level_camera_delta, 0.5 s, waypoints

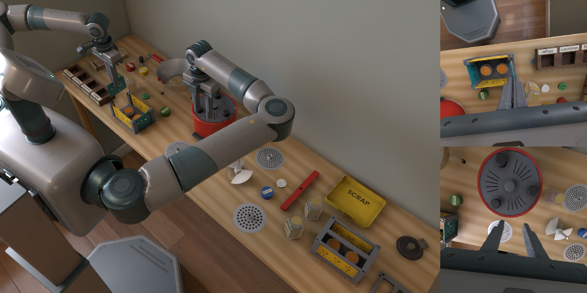R -64 935 920, 0 100 0, 78 0 -62, 46. L -431 954 1108, 0 100 0, -74 0 67, 2. Base. Camera 1117, 0 78 63, 100 0 0

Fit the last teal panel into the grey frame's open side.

R500500500 L501541497500503501498 B500500500
